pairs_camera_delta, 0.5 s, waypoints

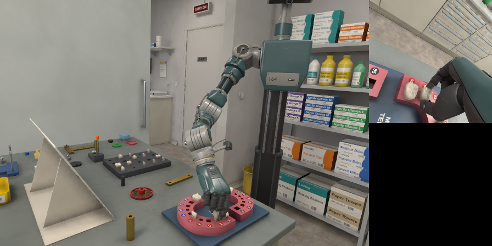R 94 260 684, -4 98 20, 43 20 -88, 11, tips 15 28 124, 16 64 125, 6 45 62, -10 43 56, -22 42 51. Base. Camera 459, 4 -98 -21

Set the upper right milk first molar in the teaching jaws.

position x=-1 y=+11 z=+3 rotation rx=-0.1 ry=+0.0 rz=+0.1 grip=-11 thumb thumb_x=+1 thumb_y=+8 thumb_z=-2 index index_x=+1 index_y=-7 index_z=-2 middle middle_x=+0 middle_y=+0 middle_z=+0 ring ring_x=+0 ring_y=-1 ring_z=+0 little little_x=+0 little_y=+0 little_z=+0 | base forward=+0 left=+0 turn_left=+0.0
